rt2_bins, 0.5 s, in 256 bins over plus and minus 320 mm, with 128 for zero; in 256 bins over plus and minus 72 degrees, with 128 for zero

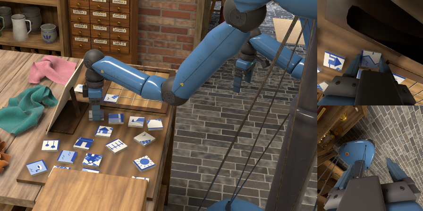R 220 -231 61, 0 0 -100, 0 -100 0, 94. L 576 272 33, 0 0 -100, 67 -74 0, 55. Base. Camera -351 1268 983, 45 -69 -56, -82 -57 5

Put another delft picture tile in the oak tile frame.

0 128 128 128 128 128 128 0 128 128 134 128 128 128 136 128 128 128
